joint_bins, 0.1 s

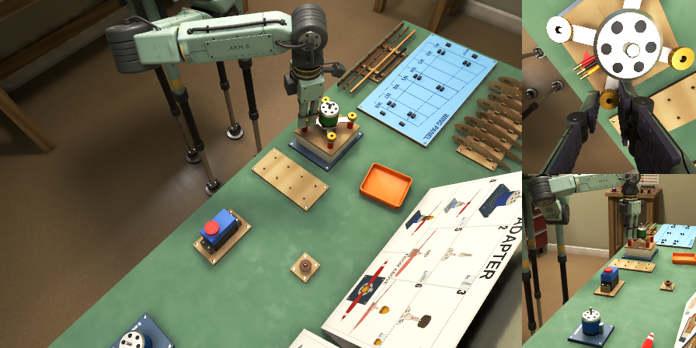R joints 61 115 -74 112 119 -94 165, 640 10 965, 0 0 -100, 94 -34 0, 20. Torso joints 592. Camera 1095 -364 1648, -47 24 -85, 56 83 -8

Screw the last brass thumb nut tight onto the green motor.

128 128 128 128 128 128 129 0 128
